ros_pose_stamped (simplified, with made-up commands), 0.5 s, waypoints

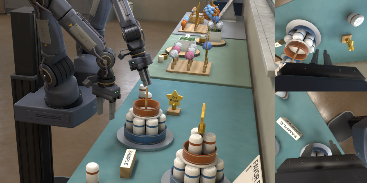R 289 -282 151, 0 0 -100, -86 50 0, 55. L 398 -14 197, 36 -14 -92, 36 93 0, 16. Base. Camera 679 -1606 781, -19 91 -36, 98 21 3
right_pose: {position: {x: 0.2891, y: -0.2816, z: 0.1511}, orientation: {x: 0.498, y: -0.867, z: -0.001, w: 0.001}}
right_gripper: {position: 0.0547}
left_pose: {position: {x: 0.3975, y: -0.0142, z: 0.1968}, orientation: {x: 0.178, y: 0.964, z: -0.035, w: 0.195}}
left_gripper: {position: 0.0160}
base: {forward: 0.0000, left: 0.0000, turn_left: 0.000}

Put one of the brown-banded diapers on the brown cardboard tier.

right_pose: {position: {x: 0.2893, y: -0.2814, z: 0.1512}, orientation: {x: 0.498, y: -0.867, z: -0.001, w: 0.001}}
left_pose: {position: {x: 0.3106, y: 0.1602, z: 0.1917}, orientation: {x: 0.183, y: 0.981, z: -0.011, w: 0.063}}
